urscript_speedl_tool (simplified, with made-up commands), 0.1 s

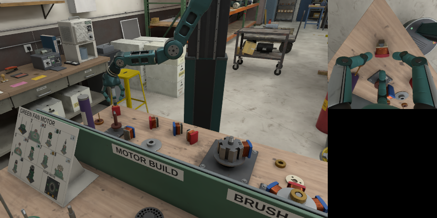R -286 525 1093, 1 100 0, 97 -1 -25, 56, tips 0 -36 152, 32 18 152, -31 18 152. Base. Camera 1383, -1 47 88, 100 3 0

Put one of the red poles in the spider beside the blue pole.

speedl(in_tool([0.000, 0.000, 0.000, 0.01, -0.01, -0.04]), a=5)
rq_move(158)
set_thumb([0.000, 0.000, 0.000])
set_index([0.000, 0.000, 0.000])
set_middle([0.000, 0.000, 0.000])
set_base([0.000, 0.000, 0.00])
